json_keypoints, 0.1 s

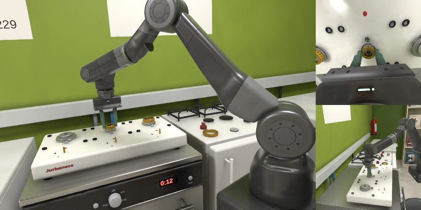R 652 222 950, 0 0 -100, 25 97 0, 39. Base. Camera -159 528 1215, 80 -56 -23, -58 -81 -7
{"arm": {"points": [651.7, 221.8, 1069.5, 644.9, 193.4, 949.5, 659.8, 250.2, 949.6]}, "base": [0.0, 0.0, 0.000]}

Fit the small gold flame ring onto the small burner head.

{"arm": {"points": [651.7, 221.8, 1068.6, 643.1, 186.3, 948.5, 661.7, 257.6, 948.8]}, "base": [0.1, 0.0, 0.000]}
